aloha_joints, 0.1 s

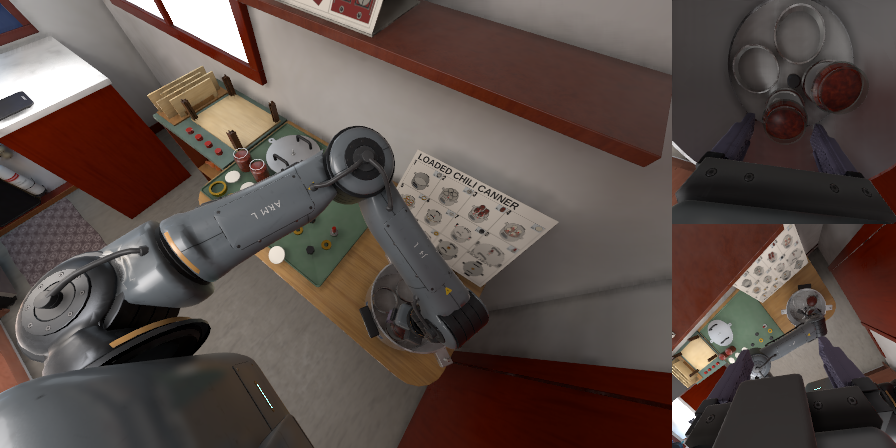R joints 152 2 -137 52 74 111 -53, 450 -13 747, 16 11 -98, -31 -94 -16, 94. L joints 94 -4 -118 96 -62 1 33, 367 -61 111, 0 0 -100, 39 -92 0, 78. Torso joints 767. Base. Head 47 63. Camera 203 46 790, 31 33 -89, 73 -68 0
[1.649, -0.078, -2.052, 1.684, -1.077, 0.025, 0.583, 0.83, 2.660, 0.029, -2.392, 0.909, 1.296, 1.938, -0.922, 1.00, 0.767, 0.000, 0.000, 0.000, 0.818, 1.098]

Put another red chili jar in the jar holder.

[1.738, -0.003, -2.013, 1.795, -1.103, 0.070, 0.611, 0.83, 2.660, 0.029, -2.392, 0.909, 1.296, 1.937, -0.922, 1.00, 0.767, 0.000, 0.000, 0.000, 0.818, 1.098]
